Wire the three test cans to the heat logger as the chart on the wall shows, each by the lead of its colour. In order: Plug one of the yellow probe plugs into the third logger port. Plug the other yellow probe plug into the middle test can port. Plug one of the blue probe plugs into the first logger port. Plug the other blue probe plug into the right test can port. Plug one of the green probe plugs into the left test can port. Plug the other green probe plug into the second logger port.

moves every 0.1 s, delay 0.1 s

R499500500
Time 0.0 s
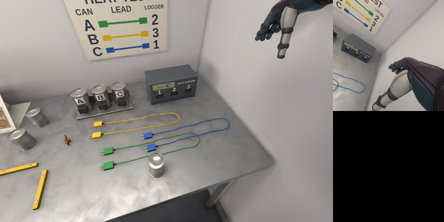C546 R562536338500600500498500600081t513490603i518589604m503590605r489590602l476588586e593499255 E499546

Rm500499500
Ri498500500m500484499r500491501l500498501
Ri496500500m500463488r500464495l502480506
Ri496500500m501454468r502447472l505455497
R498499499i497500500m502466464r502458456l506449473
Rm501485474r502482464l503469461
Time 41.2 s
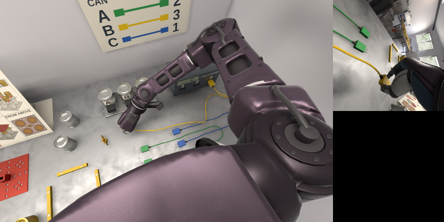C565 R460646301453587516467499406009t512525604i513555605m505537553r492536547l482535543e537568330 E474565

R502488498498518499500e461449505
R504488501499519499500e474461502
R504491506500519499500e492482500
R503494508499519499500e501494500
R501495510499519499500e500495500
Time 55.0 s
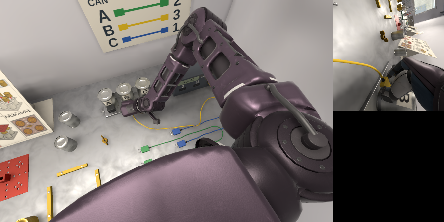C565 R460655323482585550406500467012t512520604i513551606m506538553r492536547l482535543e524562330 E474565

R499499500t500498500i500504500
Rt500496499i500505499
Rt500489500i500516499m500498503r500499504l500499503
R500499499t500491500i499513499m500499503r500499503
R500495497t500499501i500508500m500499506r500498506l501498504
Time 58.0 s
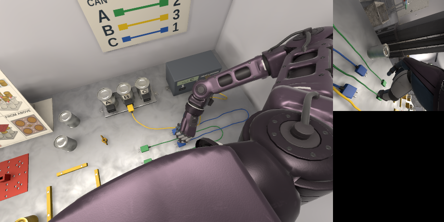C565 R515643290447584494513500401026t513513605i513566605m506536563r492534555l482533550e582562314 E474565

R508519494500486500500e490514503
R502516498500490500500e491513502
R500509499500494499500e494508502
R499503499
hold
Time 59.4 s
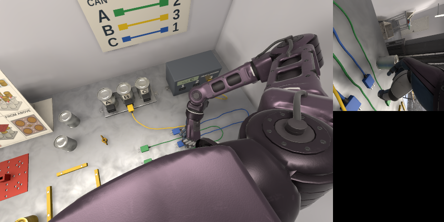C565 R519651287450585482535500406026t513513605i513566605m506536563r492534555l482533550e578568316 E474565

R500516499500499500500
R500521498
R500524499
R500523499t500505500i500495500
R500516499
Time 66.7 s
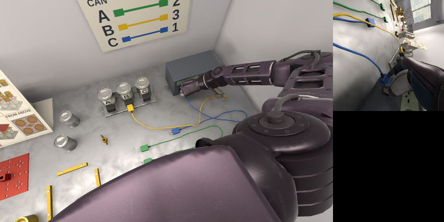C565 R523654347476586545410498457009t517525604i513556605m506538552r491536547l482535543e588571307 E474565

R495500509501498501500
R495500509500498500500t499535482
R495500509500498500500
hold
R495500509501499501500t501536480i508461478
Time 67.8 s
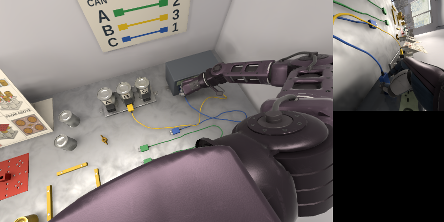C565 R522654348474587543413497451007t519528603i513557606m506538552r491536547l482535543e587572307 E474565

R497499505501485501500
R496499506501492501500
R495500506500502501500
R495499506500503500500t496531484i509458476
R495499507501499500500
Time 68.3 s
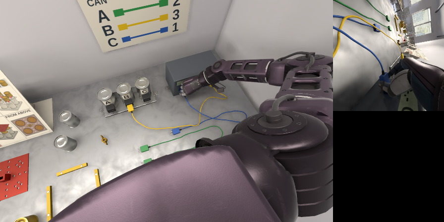C565 R522654348469586540419497442006t521529602i512558606m506538552r491536547l482535543e586573307 E474565

R495500507501498501500
hold
hold
R496499505500496501500t495530484i509458475
R496499505500494501500
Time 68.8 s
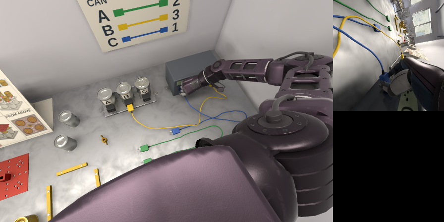C565 R522654348468586540419498441006t521529602i512558606m506538552r491536547l482535543e585573308 E474565

R495499506501499501500
R494499506501505501500t494530485i509457475
R494499507
R495499507500499501500
hold
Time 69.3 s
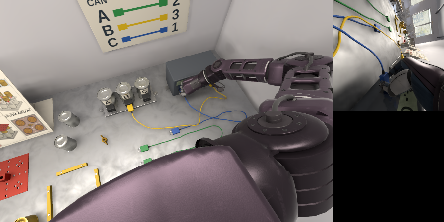C565 R522654348468586539420498440006t521529602i512559606m506538552r491536547l482535543e585574308 E474565

R494499507t492529485i508456474
R494499507501500501500
hold
R494499506t497522490i505464483
R496499503t497508498i502487497
R499500500t499499500i499501500
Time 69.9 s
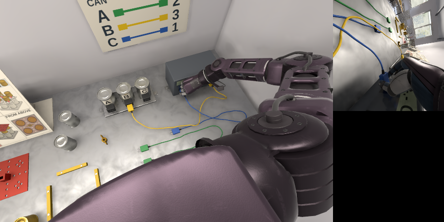C565 R522653348467586539421498438006t523530602i514559606m506538552r491536547l482535543e585574308 E474565

R499500499t499497500i499503500
Rt499496500i500505500
Rt494486501i500509499m500499504r500499503l500499503
R499500499t491484501i500504499m500499505
R498500501500503500500t492489501m500500505r500498505l501498505
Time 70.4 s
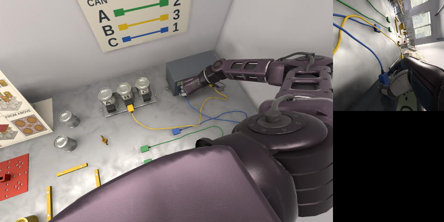C565 R523653347467586539421497439020t519519603i513567606m506537555r491536548l481535544e586574307 E474565

R496500502501506500500t496496501i500498500m499500505r500500503l500500503
R496500499501510500500m499500505r500501503l500500502
R498500495502513499500t498501500r500500502l500500502
R499501492502514499500m500500502r500500502
R499501491501514499500t499500500
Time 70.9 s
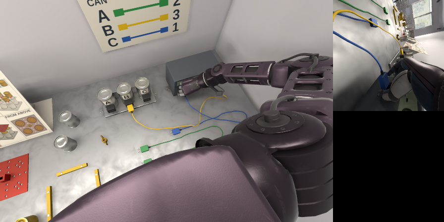C565 R522654347474585545412499452026t513513604i513566605m505537562r491535553l482534549e588573305 E474565

R499500493501512500500r500499501
R499499495501508500500r500499501l500500501
R499500497500504500500
R499500499500502500500
Rl501499500
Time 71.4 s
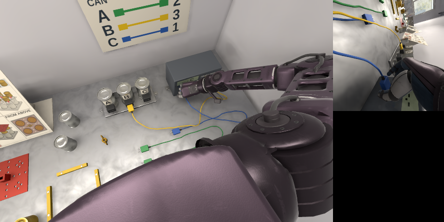C565 R522654345482585550406500466026t513512604i513566605m505536562r492534555l482533550e590571304 E474565

Rt500505500i500495500
hold
Rt500505500i500495500
Rt500504500i499495500
Rt500504500i499495500
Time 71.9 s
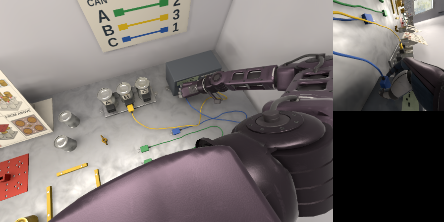C565 R522654345482585550406500467019t513517604i513561605m505536562r492534555l482532550e590571303 E474565

Rt500504500i500495500
Rt500504500i500495500
Rt500499500i500495500
Rt500501500i500498500
Rt501517496i502484495m500500499r500500499l500500499
Rt503532487i505472486m500500497r500500498l500500498
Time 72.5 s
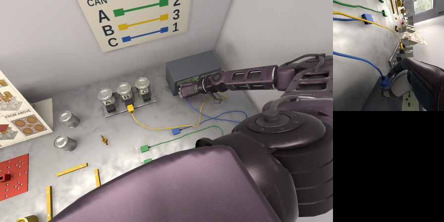C565 R522654345482585550406500467014t513520605i512555606m505536562r492534555l482532550e590571304 E474565

Rt505539480i508464478
Rm500500497r500500498l501500498
Rt504538480i507464478m500500497r500500498l501501498
Rr500500498
Rm500500497r500500498l500500498
hold
Rt505538480m500500498r500500498l500500498
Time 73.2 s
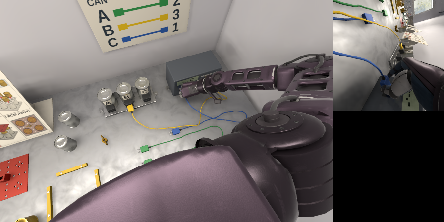C565 R522654345482585550406500467009t513523604i513554605m505537556r492534551l482533546e590571303 E474565

Rm500500498r500500498
hold
hold
Rm500501499r500501499l500501499
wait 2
R498499503500489499500
R497499506500479499500r500501499l500501499
R497499507500483500500
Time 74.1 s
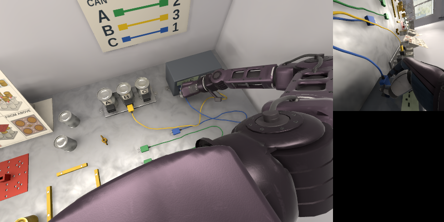C565 R522654345478585548410500457010t516523604i513554605m505538553r492535548l482534543e589571304 E474565

R496500507500492501500
R495500507501497500500t498537480i508463477r499501499
R495501507501497500500
R495501507500497501500t497535482i508462477
R495500507500497501500
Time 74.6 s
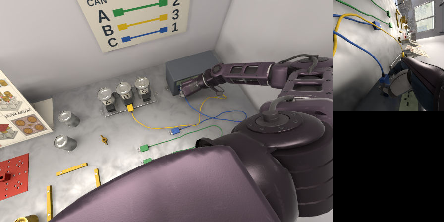C565 R522654347472585544416501445008t519525603i513555605m505538553r491536547l482535542e587574306 E474565

Rt496534483i508460476
R494500507501498501500
hold
Rt494534482i508460475
R494501506500500500500
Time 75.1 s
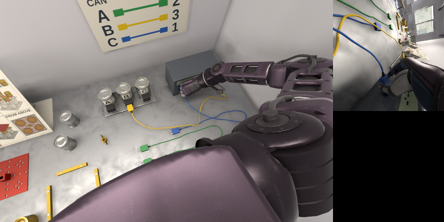C565 R522654347470585543418500443008t519526603i513556605m505538553r491536547l482535542e586574306 E474565

hold
R494500506t493533483
R494500506501499501500
R495500505501494501500
R495499504500491501500
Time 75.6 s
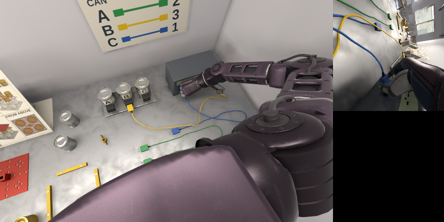C565 R522654347470585543419501442008t519526603i513556605m505538553r491536547l482535542e586574306 E474565

R494499505500496501500t492534483i508459474
R493499506500504501500
R493499506500503501500
R493500506500498501500
Rt491534482
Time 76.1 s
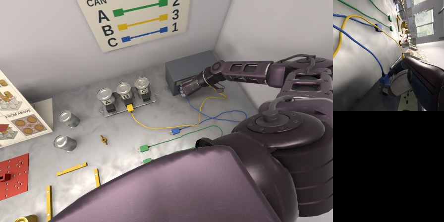C565 R522654347468585542421500439009t518525604i513555605m505538553r491536547l482535542e586574306 E474565

hold
hold
R493499504501498501500e497499503
hold
R493499505500502500500
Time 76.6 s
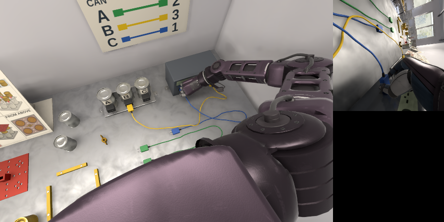C565 R522654347467585541422500437009t518525603i513556605m505538553r491536547l482535542e585574307 E474565

R492499505500506500500
R492499506501503501500
R493499507501498501500
hold
hold
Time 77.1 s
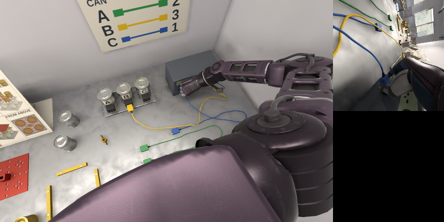C565 R522654348469585542420500440009t518525603i513556605m505538553r491536547l482535542e585574307 E474565

R494499501501507501500
R495499496501514501500
R496499494500518501500
R496499494500517501500t494535482i507460474
R496498495500510500500
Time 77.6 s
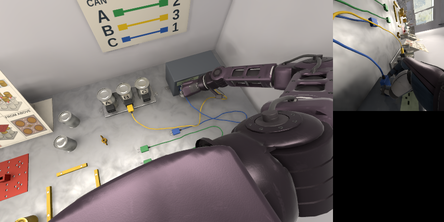C565 R522654345477585548409500457010t512523604i513554605m505538553r491536547l482535542e589572303 E474565

R497498496500503500500
hold
Rt499537481i506462476
hold
R498498495
R499498494
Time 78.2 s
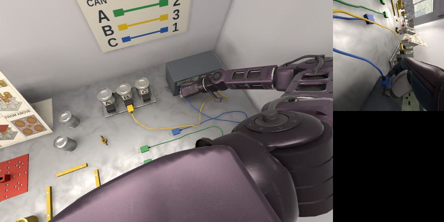C565 R522654345480585549407500463010t509523604i514554605m505538553r491536547l482535542e590572303 E474565

R500498491t501537482
R501498488
R502499486
R503499485500499499500t504538481
R503498485t507538481i506463477
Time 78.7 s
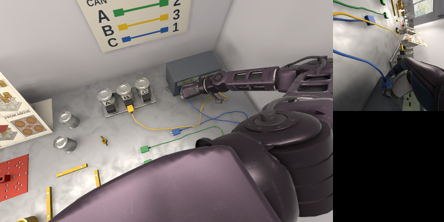C565 R523655343480585549407499464010t505522604i514553605m505538553r491536547l482535542e591571301 E474565

R503498485t513539480i507465479
R502498486
hold
hold
hold
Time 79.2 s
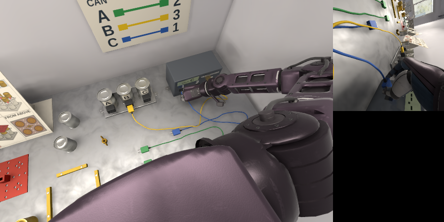C565 R524655340480585549407500463010t506523604i513553605m505538553r491536547l482535542e592571300 E474565

hold
Rt514537482i507464478
R499500501
R499500501
hold
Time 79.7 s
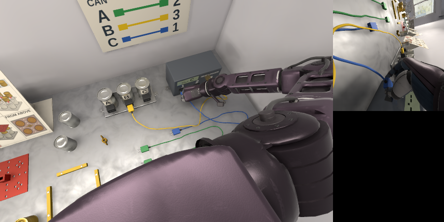C565 R524655340480585549407500463008t501524602i514553605m505538553r491536547l482535542e592571301 E474565

Rt517536482
hold
hold
hold
R499499500500498500500
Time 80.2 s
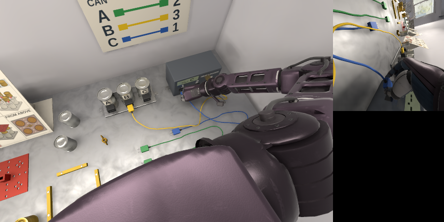C565 R524655341480585549407500463009t503524603i514553605m505538553r491536547l482535542e592571301 E474565

R498499500500496500500
R498499500500496499500
R499499500500496499500
hold
hold
